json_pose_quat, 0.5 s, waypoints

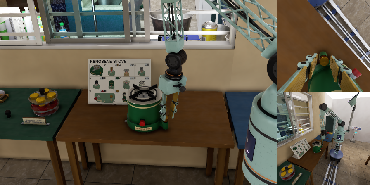R 487 -354 106, 13 -2 -99, 79 61 9, 43. Base. Camera 439 1021 1041, 13 -86 -50, -99 -12 -5
{"arm": {"position": [0.487, -0.354, 0.106], "rotation": [0.061, 0.440, 0.896, 0.021], "gripper": 0.043}, "base": [0.000, 0.000, 0.000]}

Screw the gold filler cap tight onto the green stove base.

{"arm": {"position": [0.496, -0.358, 0.096], "rotation": [0.064, 0.324, 0.944, 0.014]}}
